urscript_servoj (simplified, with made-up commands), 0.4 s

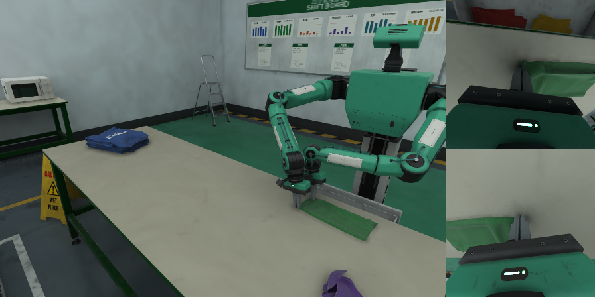R joints 83 24 -113 73 101 -59 -130, 651 -118 816, -8 15 -99, -7 -99 -15, 2. L joints 55 -3 -79 75 45 -100 68, 544 -101 815, 10 19 -98, 7 98 20, 2. Torso joints 687. Base. Camera 1565 293 1459, -68 -64 -37, -69 73 0
right: servoj([1.4431, 0.4104, -1.9766, 1.2802, 1.7666, -1.0362, -2.2709])
right: rq_move(251)
left: servoj([0.9672, -0.0492, -1.3838, 1.3030, 0.7788, -1.7494, 1.1918])
left: rq_move(250)
set_torso([0.687])
set_base([0.000, 0.000, 0.0000])

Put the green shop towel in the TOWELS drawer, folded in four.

right: servoj([1.4606, 0.3943, -1.9973, 1.2766, 1.7469, -1.0756, -2.2404])
right: rq_move(206)
left: servoj([0.9652, -0.0481, -1.3853, 1.3021, 0.7782, -1.7472, 1.1911])
left: rq_move(245)
set_base([0.000, 0.000, -0.0001])
